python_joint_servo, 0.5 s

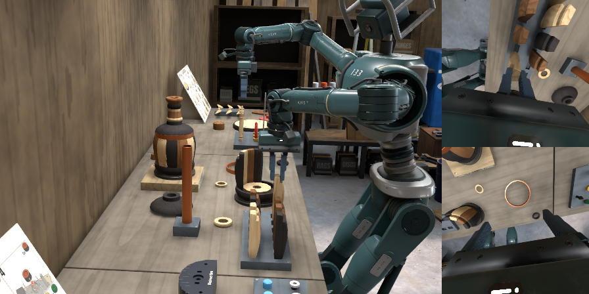R joints 130 47 -122 95 -64 88 -141, 467 -267 309, -1 0 -100, 0 -100 0, 110. L joints 115 72 -119 126 94 -82 -35, 354 294 178, 0 0 -100, 100 4 0, 16. Torso joints 413. Base. Camera 416 1632 634, 7 -96 -27, -100 -8 2
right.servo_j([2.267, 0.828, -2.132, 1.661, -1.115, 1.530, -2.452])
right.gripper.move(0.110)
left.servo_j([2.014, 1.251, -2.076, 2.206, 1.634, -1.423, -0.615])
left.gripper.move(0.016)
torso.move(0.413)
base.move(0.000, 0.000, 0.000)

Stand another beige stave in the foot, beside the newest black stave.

right.servo_j([2.265, 0.828, -2.133, 1.662, -1.116, 1.528, -2.452])
left.servo_j([2.058, 0.829, -1.954, 2.165, 1.840, -1.382, 0.126])
left.gripper.move(0.000)
torso.move(0.414)
